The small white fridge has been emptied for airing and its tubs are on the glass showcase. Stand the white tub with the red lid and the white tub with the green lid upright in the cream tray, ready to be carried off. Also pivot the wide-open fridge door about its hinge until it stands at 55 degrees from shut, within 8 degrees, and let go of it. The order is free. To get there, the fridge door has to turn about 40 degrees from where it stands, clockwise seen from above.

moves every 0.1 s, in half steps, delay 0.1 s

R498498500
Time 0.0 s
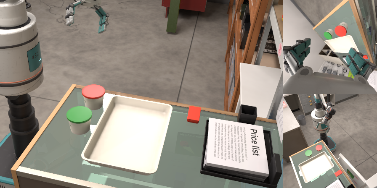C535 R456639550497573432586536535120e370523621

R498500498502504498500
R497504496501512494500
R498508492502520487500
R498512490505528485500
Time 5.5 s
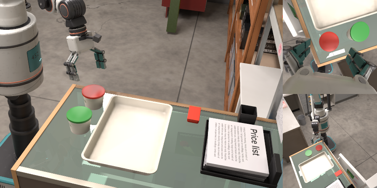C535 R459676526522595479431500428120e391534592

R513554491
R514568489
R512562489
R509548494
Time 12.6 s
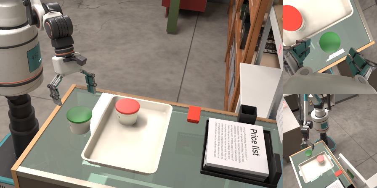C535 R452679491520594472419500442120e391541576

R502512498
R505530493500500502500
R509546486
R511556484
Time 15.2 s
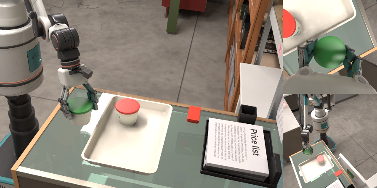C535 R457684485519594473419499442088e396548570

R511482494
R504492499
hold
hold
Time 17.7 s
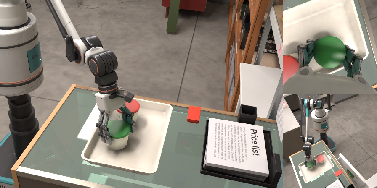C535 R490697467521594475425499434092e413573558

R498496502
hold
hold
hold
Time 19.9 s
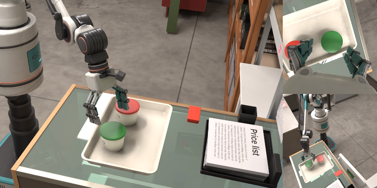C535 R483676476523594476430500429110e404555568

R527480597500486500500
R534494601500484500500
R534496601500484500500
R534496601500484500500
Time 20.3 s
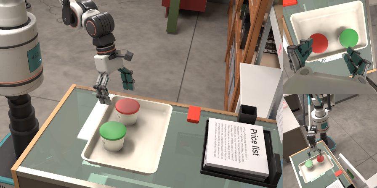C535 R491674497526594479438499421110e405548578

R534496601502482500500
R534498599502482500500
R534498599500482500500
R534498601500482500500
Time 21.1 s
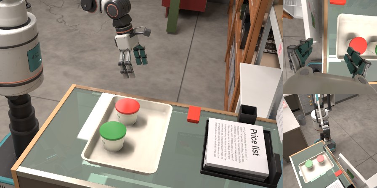C535 R506674542530594486462499408110e409542595

R533524593502484500500
R529544584502484500500
R525560575502484500500
R520574561500484500500
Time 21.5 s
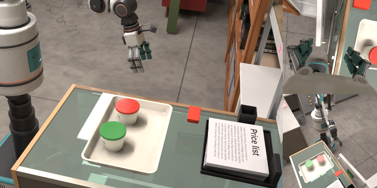C535 R513682559532594490472499404110e415544599

R516582552500484500500
R516586548502486500500
R513582544502490500500
R509566537502494502500
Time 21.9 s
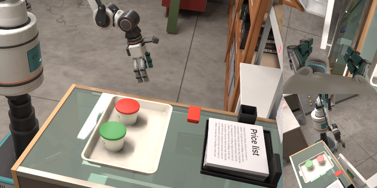C535 R517702571533594494483499402110e427555599

R507546525500496502500
R503522514500498500500
R499504504
hold
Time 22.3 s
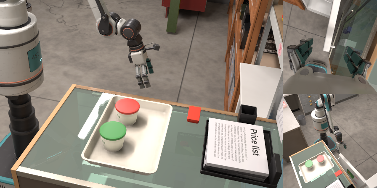C535 R519711576533594494485499401110e434563600

hold
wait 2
R498496498
R499496496
hold
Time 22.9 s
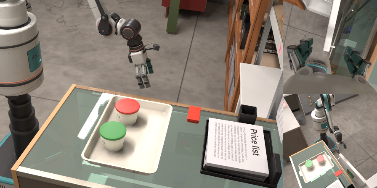C535 R518710576533594495485500401110e434563600

hold
hold
R498502500
R498514500e504520499
R498528500e504536499
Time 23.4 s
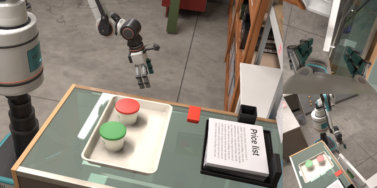C535 R519711575533594495485500401110e435565600

R498542500e504548499
R498546500e505552497
R498542500e504548499
R498536498e502542500
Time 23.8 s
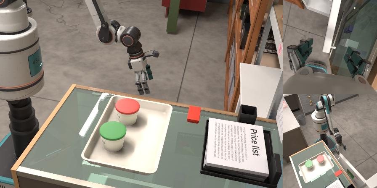C535 R519722575533594495485500401110e435575600

R498528498e502536500
R498528500e500538500
R498526500e496538501
R498516500e496526501
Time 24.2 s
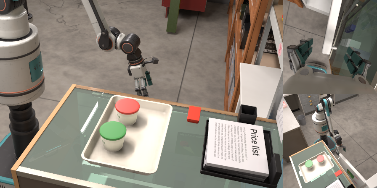C535 R519729575533594495485500401110e435583600

hold
hold
hold
hold
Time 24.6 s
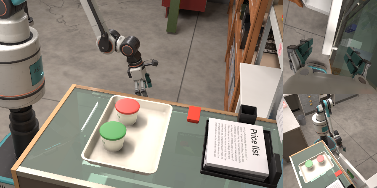C535 R518730575533594495485500401110e434583600

R500500500500500500460
R504512499
R510530500
R518552498
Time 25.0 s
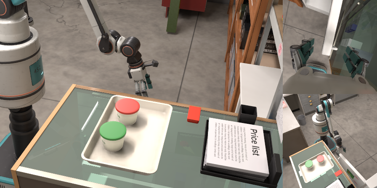C535 R519733575532594495485500401083e437587599

R522566498
R522564498
R518554498
R512540500
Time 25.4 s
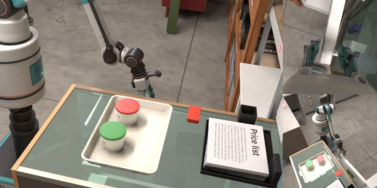C535 R525747575532594495485500401070e444600598

R508528500
R504512499
hold
R498496500
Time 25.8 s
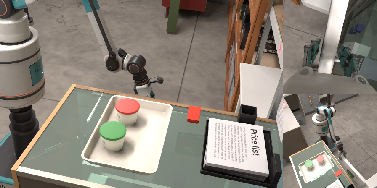C535 R526753575532594495485500401070e446604597

hold
R498498500502500502467
hold
R500496500500500500500
R498496500
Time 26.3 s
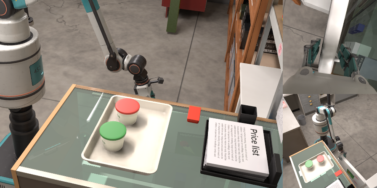C535 R526753575532595496485500401070e446604597

hold
hold
hold
hold
R501498514500504500500
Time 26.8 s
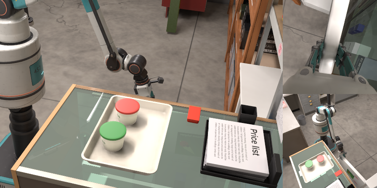C535 R527753575532595495485500401043e446604597

R505498534500510500500
R511498553500514500500
R515498566500518500500
R521498577500522500500
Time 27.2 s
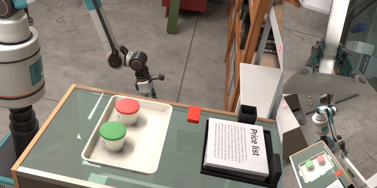C535 R529753586531595492475499403043e448603605

R527498584502524500500
R533498585502524500500
R537498582502524498500
R540498580502524498500
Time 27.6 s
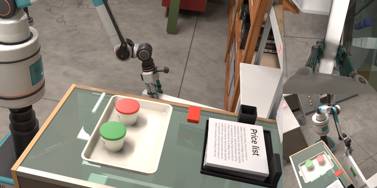C535 R536753605529595485457499410043e451605619

R544498577502524498500
R547498574502524498500
R551498571502524498500
R554498569502524498500
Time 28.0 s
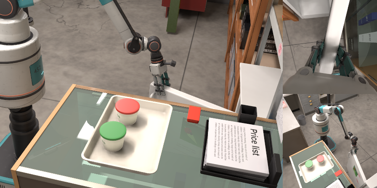C535 R547753622526595480441499419043e453611631

R556498566502524498500
R554498559502522498500
R551498549502518498500
R540498537502514498500
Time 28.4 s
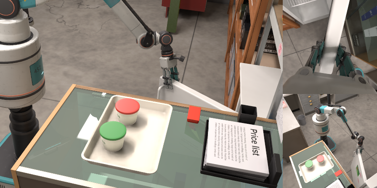C535 R558753635522595476429499429043e455618638

R527498523502510498500
R512498510
R502498502
hold
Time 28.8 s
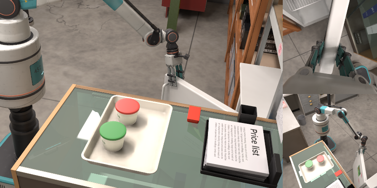C535 R563753640521595475425499434043e456625641

hold
R498498498502500498519
hold
hold
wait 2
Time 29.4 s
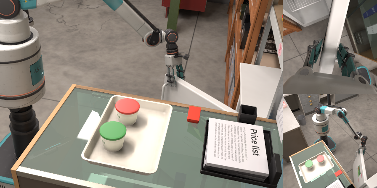C535 R563753640521595475425500434062e456625641

hold
hold
hold
R495480503500500500540
R491460508500500500540
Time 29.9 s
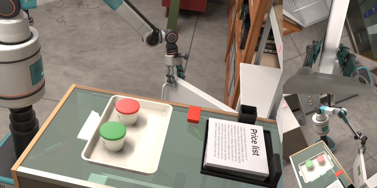C535 R563752640521595475425500434062e456625641

R484440513500500500540
R481426518500500500540
R480416520500500500535
R480414520
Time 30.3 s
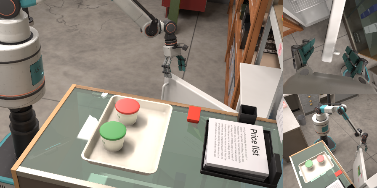C535 R560739643521595475425500434106e453614642

R480416520
R481422518
R484438513
R489456508
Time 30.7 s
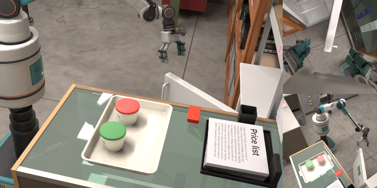C535 R556721648521595475425500434120e447599644

R495476503
hold
hold
hold
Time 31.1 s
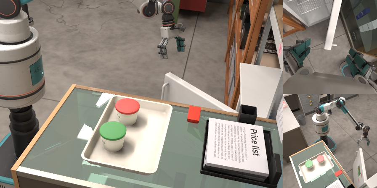C535 R555717649521595475425500434120e444595644

hold
hold
hold
hold
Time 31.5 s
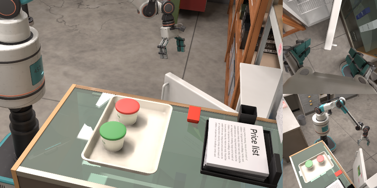C535 R555717649521595475425500434120e444595644

hold
hold
hold
hold
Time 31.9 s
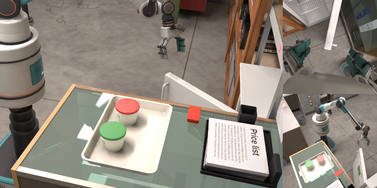C535 R555717649521595475425500434120e444595644

done
